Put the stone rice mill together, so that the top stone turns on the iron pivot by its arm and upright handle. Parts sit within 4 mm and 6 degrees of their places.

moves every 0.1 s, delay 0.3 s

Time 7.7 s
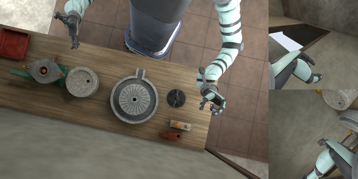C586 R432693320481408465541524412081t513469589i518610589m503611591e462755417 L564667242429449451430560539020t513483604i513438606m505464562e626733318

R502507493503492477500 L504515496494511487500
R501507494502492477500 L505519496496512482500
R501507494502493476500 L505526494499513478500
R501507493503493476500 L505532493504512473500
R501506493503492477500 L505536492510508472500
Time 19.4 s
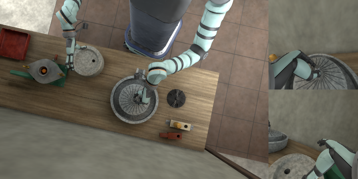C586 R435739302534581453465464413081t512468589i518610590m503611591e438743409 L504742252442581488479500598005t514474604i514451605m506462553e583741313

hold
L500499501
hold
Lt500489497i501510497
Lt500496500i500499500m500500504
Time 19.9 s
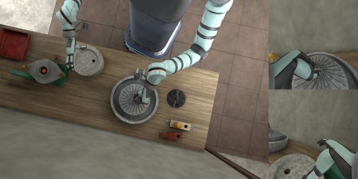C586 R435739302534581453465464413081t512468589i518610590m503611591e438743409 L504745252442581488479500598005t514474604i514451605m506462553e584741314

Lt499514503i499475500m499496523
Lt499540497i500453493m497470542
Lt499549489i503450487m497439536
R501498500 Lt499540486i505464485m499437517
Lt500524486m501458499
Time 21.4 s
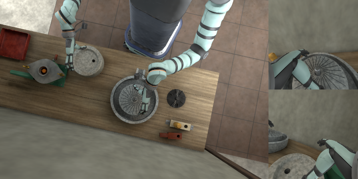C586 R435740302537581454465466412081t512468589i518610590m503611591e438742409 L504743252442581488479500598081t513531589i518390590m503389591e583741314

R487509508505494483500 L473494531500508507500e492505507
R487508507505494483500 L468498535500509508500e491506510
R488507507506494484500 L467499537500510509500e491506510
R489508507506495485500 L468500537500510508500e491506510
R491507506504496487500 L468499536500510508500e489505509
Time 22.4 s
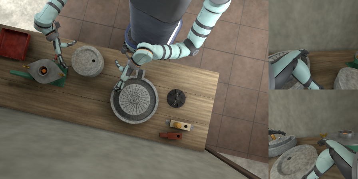C586 R424748309582554478474499403081t512468589i518610590m503611591e429734405 L473738286423564509510498599081t513531589i518390590m503389591e574744319

L482517521500507506500e499498497
L488513515500505504500e500496494
L493508509501503503500e499498497
L497503504
L500500502
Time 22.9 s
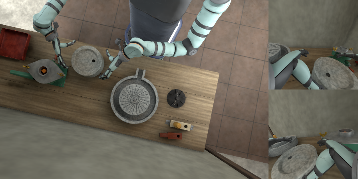C586 R424748310582553479475500403081t512468589i518610590m503611591e429734405 L460747299419555520525500597081t513531589i518390590m503389591e573744320

hold
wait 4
L502498499
hold
hold
R502502500 L500502501
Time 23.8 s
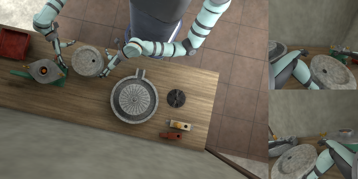C586 R424748310582553479475500403081t512468589i518610590m503611591e429734405 L459749300418553522525500597081t513531589i518390590m503389591e573744320

R503508500 L498508502
R504515499 L495515502
R505521499500501500500 L492520503
R506522499 L491521503499501500500
R508520498 L490519504
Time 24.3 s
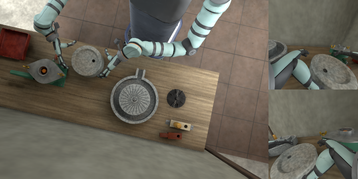C586 R424751309582553479475500403081t512468589i518610590m503611591e430735404 L458751300418553522526500597081t513531589i518390590m503389591e572745321

R511513498 L490513503
R513506498 L490506504
R511501498 L491502504
R510499498 L492499504
R510499498 L492498503i501504503
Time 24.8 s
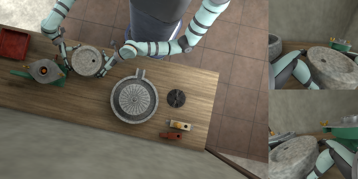C586 R428762308582553478474500403081t512468589i518610590m503611591e435739404 L452761301418554522526501596081t513531589i518389589m503389591e567745325

R510499498t499500500i502497502 L490498504i502505504e490495498
R510499498i503495503 L489499504500500501500t503500500i503507505m501502501e489495499
R510500497t502500500 L488499504t504500501i504508507
Rt504500500i505493506m502498502 Lt506500501i504509507m502503502
Rt506500500i505492507m502497502 Lt507500501i504510508m502504503
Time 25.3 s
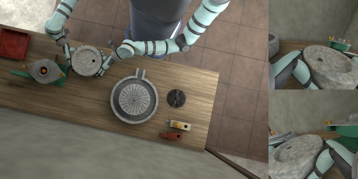C586 R431762307582553477473500404081t509469589i515614586m502612590e436740404 L450762302418553522526500597081t509531588i515385585m502387589e565745325

Rt507500500i506491508m503496503 Li505511509m503504503
Rt508500500i506490508 Lt508500500i505512509m503505503
Rt508500500i507489509m503495503 Lt509500500i506513510m503505503
R508498497t508500500i507488509 L488497504t510500500i506514510
R508496497t509501501i507487510m502495503 L489495504i506515511m503506504
R509493498i508486510m502494503 L489492504t510500500i507515511
R510490498t510501501i508485510 L490489505t511499500i507516511
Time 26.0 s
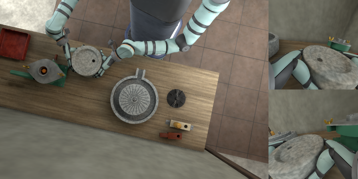C586 R431762307582553477473501404081t510469588i515614586m503613590e436740404 L450762302418553521525500597081t510531589i515386586m503388590e565745325

R511487499i509484511 L491485506i507517511m503506503
R512482499499498502500t512500500i509483511m503493503 L493481506t513499501i508517512
R513478499t513500501i510482512 L495477507i508518512
R514477500t514501501i510481512m504493504 L495475507t515499501i509519512
R513476500m504492504 L494473507t516499501m503506503
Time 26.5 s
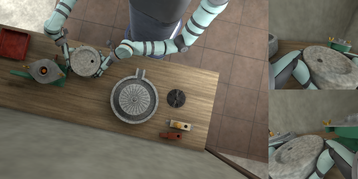C586 R430759307582552477472502404081t509469588i515614586m502612590e434739405 L448760301418553521525500597081t508531588i515387587m503389591e564745325

R512475499t515500500i511480512 L493473506t517499501i509520512
R512476498t515501500i511479513 L493475506i510521512
R512479498t516501500i512478513m504492504 L493476506t517499500m503506502e488490491
R513482499i512477513 L494480506t517499500i510522512
R513485499m504492504 L494483507t517499500
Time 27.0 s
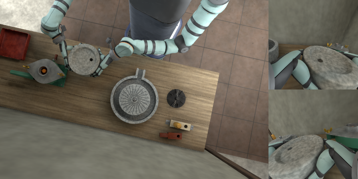C586 R430751307582552477472502404081t510469589i515613587m502612590e431736407 L449751302418553521525500597081t510531589i516387588m503389591e564744324

R513488499t515501500i512476513 Lt517499500i509523512
Ri512475513m504491504
R513492498 Lt517498500i510524512
Rt514502501i511474514 L493491506
R514492498i511473514
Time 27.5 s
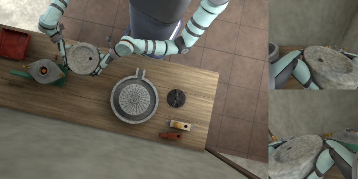C586 R430747307582552477472502404081t513468588i517613587m504611591e430735407 L449748302418553521525500597081t512532589i517388588m504390591e564743322

R516490497 L495488505i510525512m502505502
R519488495i511472514 L498486503500502499500e494488486
R523483492498499502500i511471514e505502490 L502482499500503499500i510526512e499483477
R528479488498500502500 L506478495499504500500t516497501m501504502e502483477
R533474484499500502500i511471514m503492504 L511473491499505500500e505486480
R537471482499501502500i511470514 L515470488500505500500i509527512e507487481
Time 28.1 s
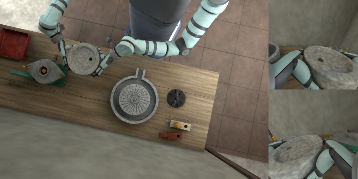C586 R432745306582552476471502404081t513468589i517612588m504611591e431736406 L451746300418553522525500597081t513532588i517388588m504390591e566741318

R541470479498501502500t513502501 L519469485500505500500e512484477
R545471477498501502500i511469513m502492503 L522470482499506500500i509528512
R547475475498502502500m502493503 L524474481499506500500t515496502i509528513
R548480474498502501500 L525479480499506500500i509529513
R549484473498501501500i510468513 L526483479500506499500m501504502
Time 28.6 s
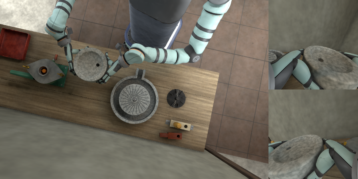C586 R445735296580553472465502406081t513468589i518612588m504610591e432735400 L464735289419553526531500595081t513532588i517388588m504390591e578735307

R550487473498501502500m501493502e521502466 L527486479500506499500
R550489473498502502500t513503500e525502466 L527489480499506500500i509530514m500504503
R550490473498502502500t512503500i510467513m500494502e526501466 L527491480499507500500
R550490473498501502500 L526491481499507500500i509531514
R550491473499502502500 L526491481499506500500m501504502
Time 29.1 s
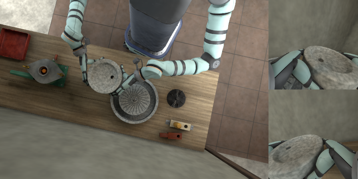C586 R463732281578553465458502409081t513468589i518611589m505609591e439736387 L482731273421553532538500593081t513532589i517388588m504389591e596725299

R549491473499502501500t512504502m501495503 L525491481499506500500t514496501i510532514
R548491474498501501500t512504502e525491468 L524491483499507500500i510533514
R544491476498501502500i509467513m500496502e518486471 L520491486499506499500t514495502
R540490480498501502500e513484473 L516490489499506499500t513495502i510534514
R534489484t512504503e508483476 L510490494499506500500
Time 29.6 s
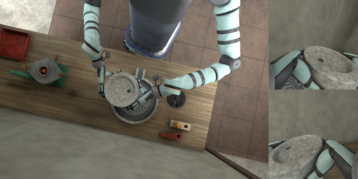C586 R483732267575553460452502412081t513468588i518611589m504609591e452736374 L501731257424552538545500590081t514532588i517388588m503389591e612713295

R529490487499500501500m500497502e506483478 L506491498
R524490491e504484482 L501491503499504499500t513495503
R519489495t512504502m500497501e503486485 L496491506
R515489498e504490488 L492491509498504500500
Rt512504502e505492490 Lt514495503
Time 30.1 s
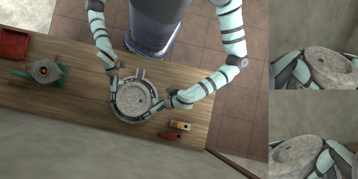C586 R494732258573553457448502415081t513468589i518611589m504610592e454731367 L512731248425552541547499588081t513532588i517388588m503389591e616711296

Ri510466513m500498501 Li510534514
L490490512t514494503
hold
Rt513505503 L490491512
R512492501498498503500 L490493513499504500500
R512493502498499504500 L490496513498504501500
R512494502m501499501 L490496514498504502500m501504502
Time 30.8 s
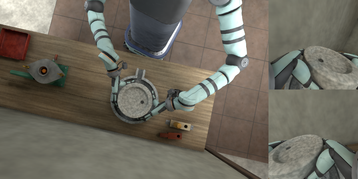C586 R495732258573553457448502415081t513468588i518611589m503610591e454730366 L513731248425552541548500588081t513532588i517388588m503389591e616712296

R512494502499498503500 L490496514499505502500i510534514
R511497501e502493492 L489498513
R511499500e500492492 L489500512
R512500500m500499500e499491492 L490501512t514493504
R512500500t513506503e500491491 L490501512
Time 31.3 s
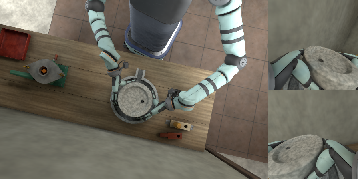C586 R495734259570555455447499415081t513468589i518611589m504610591e454732368 L512734248424550542549501587081t513532588i518388588m504389591e615715298

R511499499e502493491 L490500512
R511499499e504494491 L490499512
R511497500t513506504 L490497512t515493504
R511496500 L490496512
R511495500 L491497511
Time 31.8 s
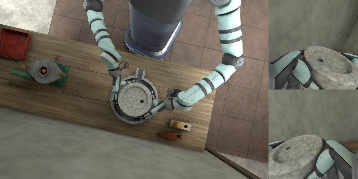C586 R495740259570555455446499416081t513468588i518611589m504610591e452732368 L512739248424550542549501587081t513532588i518388588m504389591e614718299

R511495500t513506504 L491496511
L491494511t514492504
Rm499500500
R511493499t510506503
Rt509506503 Lt512492504
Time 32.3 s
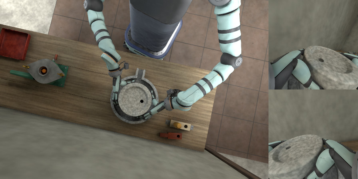C586 R494742259570555455447499415081t515468589i519611589m504610591e453732369 L512742248424550542549502587081t514532589i519388588m504389591e613720300

Ri508467513 Lt511492505m499504502
R511490499t508507504m500501500 L490491511
R511488499i507467513 L490489511
R511486499t508507504 L490487511499503500500t510492505
R510485499499496501500t508507504 L490485512498502500500
R510486499499494501500 L490486513498500499500t511492505i508534514
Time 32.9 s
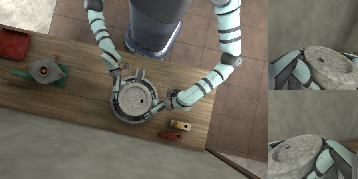C586 R495742259570555455447499415081t514468588i519611589m503611591e453732369 L513742249424550542549501587081t514532589i519388588m504389591e613719299

R509488499499493501500t510507505 L490489513499499499500m499504501
R509491499t511507505 L490492512
R510494500 L490495511498503500500t513492504
R510495500t512507505 L491496510m500504502
R511495500 L491496510
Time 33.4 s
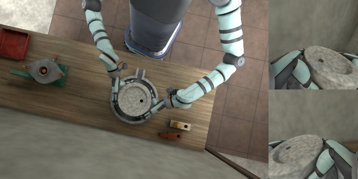C586 R494741259572555458450500413081t511469589i518611589m503611591e451730368 L512740249422550538545501589081t512531589i518388588m503390590e615718299

hold
R511494500t511507504 L491494511t512491505
Rt510507504 Lt511491505
hold
R510494500 L491494510t510491506
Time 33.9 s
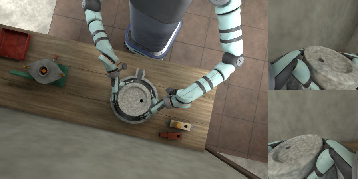C586 R494742259572555459451499413081t514468589i519611589m503611591e451730368 L512742249422550538545502589081t514532588i518388588m503390590e615719300

R506495499t509508505 L493496506m500503503
R501497499t508508505 L495497502
R495497499 L498498497t508491506
R488497499t504508505i505468512 L502497492t505490506m500501501
R483496500t502508505 L506496489m500498498
R482495504t497504503i498490505m501497503 L511494489t497495504i497511505m500502502
R483491509t494499500i493509497m501491507 L516489491t493501500i492492497m500508507
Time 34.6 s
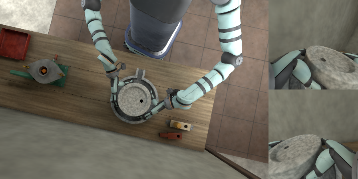C586 R491742258573555459451499413081t519468588i524605593m503611591e448728368 L513742246422550539546502589081t520532589i524395593m503392593e612720299

R483487511500499502500t494496497i493517493m500487509 L519483492499500499500t492505497i492484493m500511509
R479485513i495514493m500487509 L519474491499498498500i495486493m500512508
R475485515501499502500t498498498i497507496m500487508 L517464490498497497500m500513507
R471486521502499503500i499503498m500488505e473487515 L513454492498496495500i499497498m500513504
R468486526503499505500m500487503 L511448494498495493500m500512502
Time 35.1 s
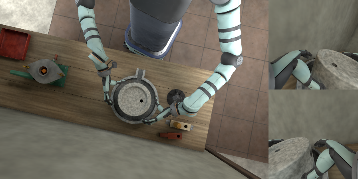C586 R481739261572556460453498412081t514470590i520602595m503601599e440725371 L521738240423551539546502589081t514529591i519397595m503400600e615716298

R466486528503498506500m500488501 L516450489497493493500m500511501
R466486528503497506500m500489500 L523457482497493493500m500512501
R467487528503498506500m500488500 L531471474497493493500m500512500
R467488528504498506500t500504504i500497502m500498500 L536484468498493493500t500495504i500504503m500501500
R467488528504498506500t500516511i499488506m500495500 L539493466498494493500t500483511i499513507m500504500
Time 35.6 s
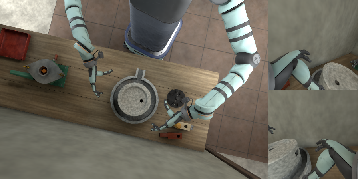C586 R464733273568564464455498411081t513469589i518607592m504582605e426718383 L530714233426561529537502593081t513531590i518393592m503419605e623697294

R467487528503498506500t500504504i500496503m500496500 L538498467498494493500t500496503i500504503m500504500
R468487527503497505500t500505504i500494505m500495500 L536508468498493492500t500496503i500506505
R469488526504497505500t500507504i500493506m500497500 L533519471498492491500t500494504i500507506
R473489523503498505500t500510506i500490507m500498500 L524532479498492491500t500490506i500511507
R479491518502499504500t500511505i500488506 L516543487498493492500t500490505i500514506e494511499
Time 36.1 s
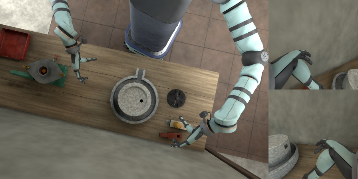C586 R446727288561573471458499409081t513477596i518600596m504572605e415708396 L550709214432571518526501597081t513522597i517400597m503429605e621692293

R485494513502499503500t500508504i500486504 L510550492498493493500t500489504i500515503e494514500
R491495508t500511503i500488502 L506551495499493493500t500486503i500511502
R496497505t500510502i500491501 L503549498499494493500t500488502i500510500
Rt500512501i500490500 L501544499499495494500t500490500i500510500
R500498501t500512500i500490500 L499534500t500490500
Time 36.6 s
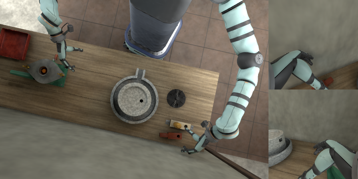C586 R434723298557579476461500408074t513490603i517584605m504570605e411702404 L561732204441581507513500599073t513509604i517418606m503430605e618698292

Rt500510500i500497500 L497523501499499498500t500491500i500503500
Rt500503500i500497500 L497514502t500497500i500502500
Rt500502500i501500500 L499507502t500497500
Rt501516499i500489499m500494499 L499503502t500489499i500508499m500505499
Rt500501500i500499500m499500500 Lt501475495i500517497m500510498
